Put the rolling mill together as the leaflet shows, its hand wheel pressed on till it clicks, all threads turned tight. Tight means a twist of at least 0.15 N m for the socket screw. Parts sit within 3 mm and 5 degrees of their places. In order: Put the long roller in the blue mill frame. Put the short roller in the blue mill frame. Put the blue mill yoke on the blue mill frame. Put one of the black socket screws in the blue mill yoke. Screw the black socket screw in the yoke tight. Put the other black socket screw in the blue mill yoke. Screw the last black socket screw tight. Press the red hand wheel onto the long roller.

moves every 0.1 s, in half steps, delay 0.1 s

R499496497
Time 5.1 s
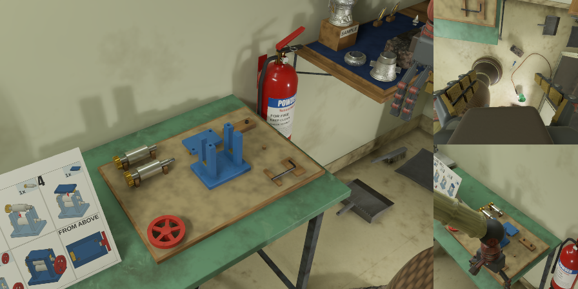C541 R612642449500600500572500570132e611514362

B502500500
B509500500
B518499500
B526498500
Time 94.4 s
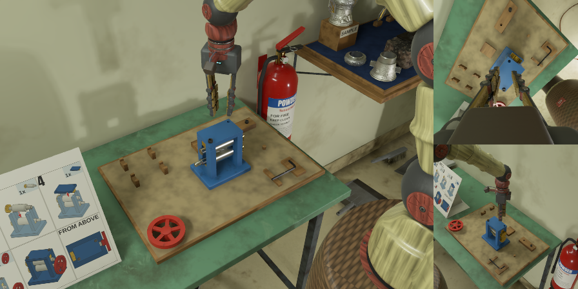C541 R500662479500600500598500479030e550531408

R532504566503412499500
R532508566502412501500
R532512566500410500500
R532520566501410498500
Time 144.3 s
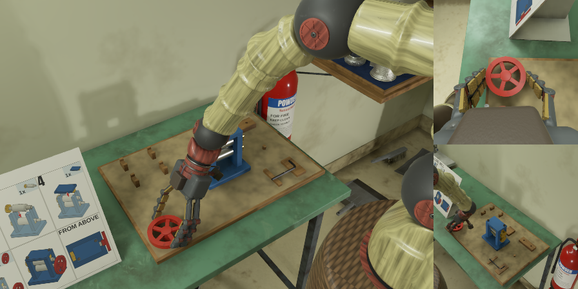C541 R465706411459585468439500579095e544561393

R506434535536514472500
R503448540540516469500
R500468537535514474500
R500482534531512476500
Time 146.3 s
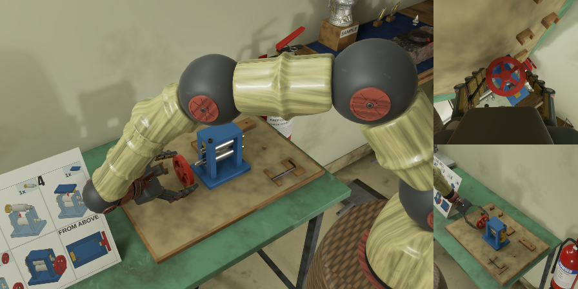C541 R471698452555545570453447571095e499586384

hold
hold
R504494502
R507494504
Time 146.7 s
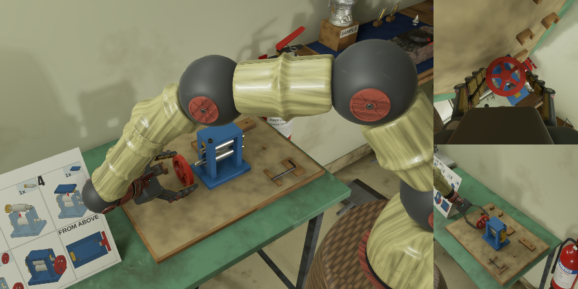C541 R471698452555545570453447571095e499586384

R511494506
R512494507502500501500
R512492507
R511492506
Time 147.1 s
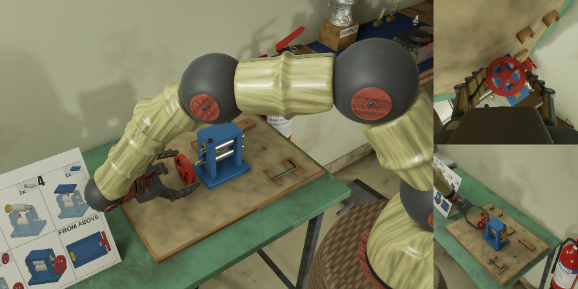C541 R472698453555545570453447571095e500586385

R511494506
R512496507
R512496507
R513494505
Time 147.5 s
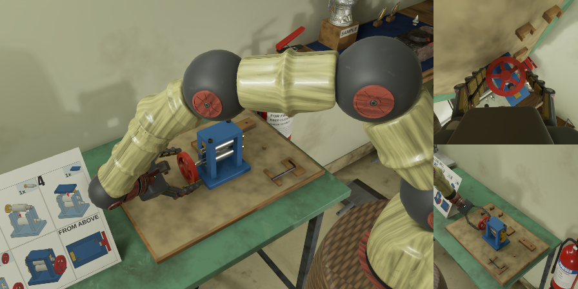C541 R474698455555545571453447570095e501585386

R513494505
R512494507
R511494506
R511494506
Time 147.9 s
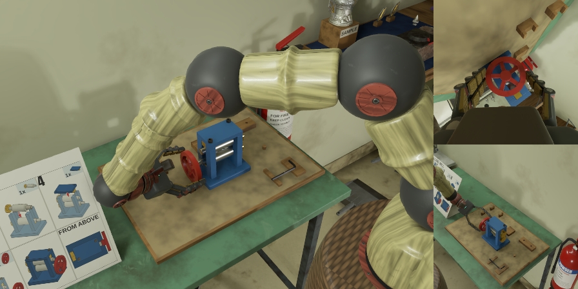C541 R477698456555545571453447570095e502584387

R512494507
R512494507
R512496507
R512496507
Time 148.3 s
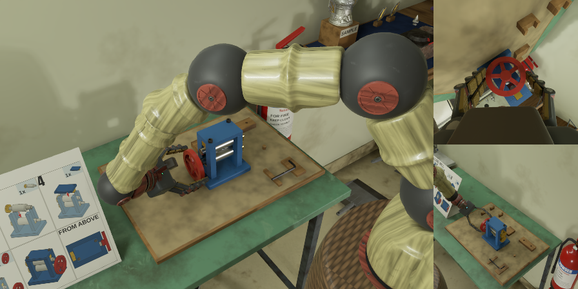C541 R478698457555545570453447571095e502584388

R503496499
hold
hold
hold
